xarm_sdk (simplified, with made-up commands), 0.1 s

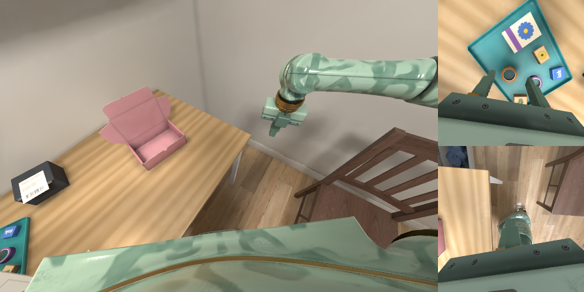R 428 -227 211, 1 0 -100, -39 -92 0, 0. L 112 731 78, 8 19 -98, 93 -37 0, 65. Base. Head -6 57. Camera 135 -8 603, 55 -6 -83, -11 -99 0
right.set_servo_cartesian([428.3, -227.3, 210.8, -179.9, -0.4, -22.9])
right.set_gripper_position(0)
left.set_servo_cartesian([112.3, 730.7, 78.2, 179.8, -12.0, 68.3])
left.set_gripper_position(504)
base.move(0.0, 0.0, 0.0)
head.move(-6.5, 56.5)

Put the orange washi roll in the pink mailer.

right.set_servo_cartesian([428.3, -227.2, 210.9, -179.9, -0.4, -22.9])
right.set_gripper_position(3)
left.set_servo_cartesian([111.2, 730.1, 75.3, 179.9, -12.0, 68.3])
base.move(0.0, 0.1, 0.0)
